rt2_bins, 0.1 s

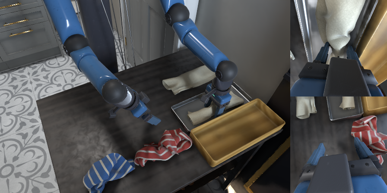R 584 -36 96, 0 57 -82, 100 0 0, 94. L 652 234 25, 0 0 -100, 100 -1 0, 56. Base. Camera 1039 -289 790, -58 30 -76, 46 89 -1

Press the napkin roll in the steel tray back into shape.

0 128 128 128 128 128 128 1 128 128 126 128 128 128 102 128 128 128
